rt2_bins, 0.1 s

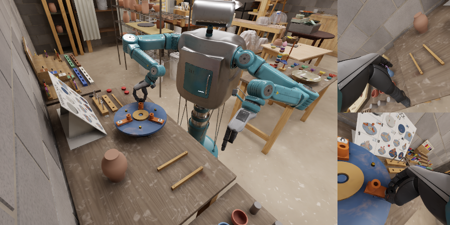R 438 -199 119, 1 0 -100, 46 -89 0, 22, tips 17 27 124, 25 63 126, 7 65 126. L 474 388 212, 0 0 -100, -100 -1 0, 72, tips 15 12 123, 16 -106 124, 6 -44 74. Base. Camera 1003 504 706, -61 -51 -61, -66 75 3

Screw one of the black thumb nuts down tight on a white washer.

0 128 128 128 128 128 128 238 128 128 128 128 128 128 128 128 128 128 128 128 128 128 128 64 128 128 128 128 128 128 128 128 128 128 128 128
